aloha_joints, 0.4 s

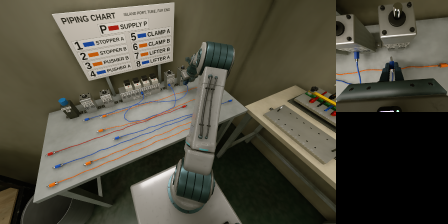R joints 38 42 9 83 11 37 -41, 646 -314 69, 39 1 -92, 1 -100 0, 12. Torso joints 480. Base. Head -24 49. Camera -5 118 638, 60 -27 -76, -41 -91 0
[0.665, 0.726, 0.154, 1.448, 0.198, 0.644, -0.718, 0.11, 0.480, 0.000, 0.000, 0.000, -0.421, 0.859]

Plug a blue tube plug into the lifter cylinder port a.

[0.655, 0.747, 0.153, 1.420, 0.196, 0.643, -0.713, 0.00, 0.480, 0.000, 0.000, 0.000, -0.421, 0.859]
